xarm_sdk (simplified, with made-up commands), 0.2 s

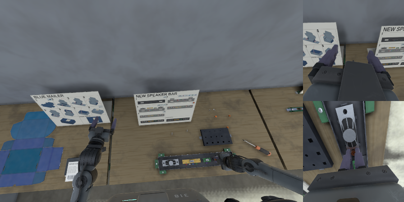R 85 -478 41, 0 0 -100, -100 0 0, 14. L 371 252 312, 89 -6 -46, -15 -98 -15, 94. Base. Head -4 68. Camera 217 -4 945, 38 -3 -93, -7 -100 0
right.set_servo_cartesian([85.2, -478.0, 41.3, -180.0, -0.2, -90.1])
right.set_gripper_position(125)
left.set_servo_cartesian([370.5, 252.1, 311.9, -162.4, -61.4, -24.0])
left.set_gripper_position(850)
base.move(0.0, 0.0, 0.0)
head.move(-4.0, 67.9)

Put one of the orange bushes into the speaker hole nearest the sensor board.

right.set_servo_cartesian([85.2, -478.5, 36.4, -180.0, -0.2, -90.2])
right.set_gripper_position(91)
base.move(0.1, 0.0, 0.0)
